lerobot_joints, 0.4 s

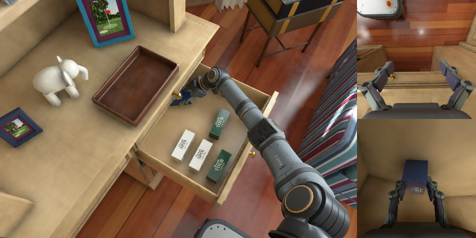R joints 30 43 38 73 -62 -81, 582 -546 36, 55 26 -79, -54 84 -10, 46. L joints -2 134 119 129 -68 22, 401 337 353, 0 0 -100, 0 100 0, 106. Torso joints 389. Camera 274 -25 1029, 24 -37 -90, -85 -52 -1
{"right_j1.pos": 29.9, "right_j2.pos": 42.8, "right_j3.pos": 37.8, "right_j4.pos": 73.0, "right_j5.pos": -61.9, "right_j6.pos": -80.8, "right_grip.pos": 43, "left_j1.pos": -2.2, "left_j2.pos": 133.9, "left_j3.pos": 119.0, "left_j4.pos": 129.1, "left_j5.pos": -68.3, "left_j6.pos": 22.1, "left_grip.pos": 100, "t1.pos": 389.4}

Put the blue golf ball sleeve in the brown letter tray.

{"right_j1.pos": 17.9, "right_j2.pos": 49.1, "right_j3.pos": 53.9, "right_j4.pos": 80.8, "right_j5.pos": -65.0, "right_j6.pos": -75.7, "right_grip.pos": 34, "left_j1.pos": -2.0, "left_j2.pos": 133.6, "left_j3.pos": 119.1, "left_j4.pos": 128.9, "left_j5.pos": -68.4, "left_j6.pos": 22.3, "left_grip.pos": 100, "t1.pos": 389.3}
